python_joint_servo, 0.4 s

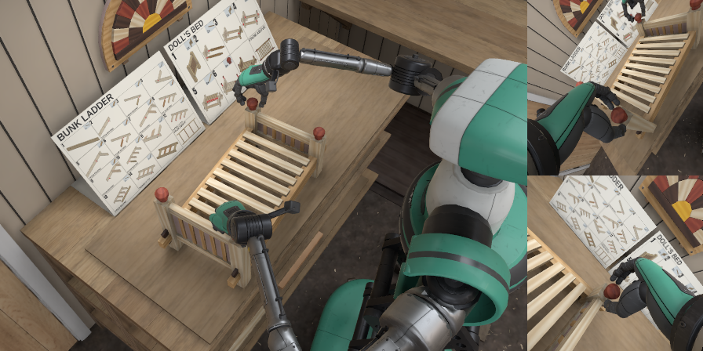R joints 47 48 -38 88 48 -69 21, 592 -303 213, 0 -1 -100, 100 5 0, 40, tips 15 18 124, 23 72 125, 6 74 125, -10 40 59, -21 39 53. L joints 89 65 -88 120 79 -55 16, 447 145 278, 1 1 -100, -75 66 0, 40, tips 15 -18 124, 23 -74 125, 5 -73 125, -10 -41 59, -22 -41 52. Torso joints 371. Base. Camera 184 659 1320, 21 -54 -82, -93 -36 0
right.servo_j([0.824, 0.838, -0.662, 1.532, 0.834, -1.202, 0.366])
right.gripper.move(0.040)
right.move_thumb(0.015, 0.018, 0.124)
right.move_index(0.023, 0.072, 0.125)
right.move_middle(0.006, 0.074, 0.125)
right.move_ring(-0.010, 0.040, 0.059)
right.move_little(-0.021, 0.039, 0.053)
left.servo_j([1.550, 1.143, -1.531, 2.099, 1.373, -0.958, 0.288])
left.gripper.move(0.040)
left.move_thumb(0.015, -0.018, 0.124)
left.move_index(0.023, -0.074, 0.125)
left.move_middle(0.005, -0.073, 0.125)
left.move_ring(-0.010, -0.041, 0.059)
left.move_little(-0.022, -0.041, 0.052)
torso.move(0.371)
base.move(0.000, 0.000, 0.000)

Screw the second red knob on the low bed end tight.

right.servo_j([0.940, 0.773, -0.638, 1.199, 1.374, -1.265, -0.686])
right.gripper.move(0.039)
right.move_thumb(0.015, 0.020, 0.124)
right.move_index(0.023, 0.073, 0.125)
right.move_ring(-0.010, 0.040, 0.063)
right.move_little(-0.022, 0.040, 0.058)
left.servo_j([1.593, 0.999, -1.574, 2.208, 0.943, -1.387, 1.314])
left.gripper.move(0.039)
left.move_thumb(0.015, -0.019, 0.124)
left.move_index(0.024, -0.073, 0.125)
left.move_middle(0.006, -0.073, 0.125)
left.move_ring(-0.010, -0.040, 0.064)
left.move_little(-0.022, -0.039, 0.059)
torso.move(0.370)
